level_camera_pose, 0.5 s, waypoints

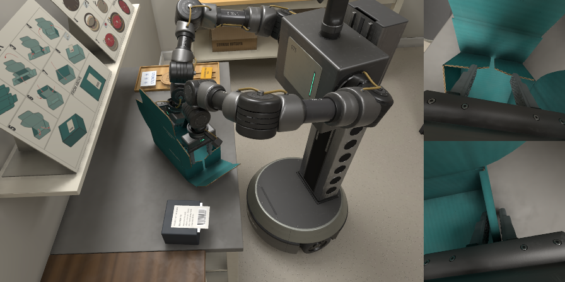R -246 917 883, -40 90 -15, -60 -13 79, 19. L -89 856 700, -1 100 0, -82 -1 -57, 62. Base. Camera 943, -4 74 67, 100 6 0
R438729471460590485440487579019 L478714425499600500418499443062 B500500500

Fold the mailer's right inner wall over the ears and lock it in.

R438731470464589473440500580007 L480707425496600500415497448065
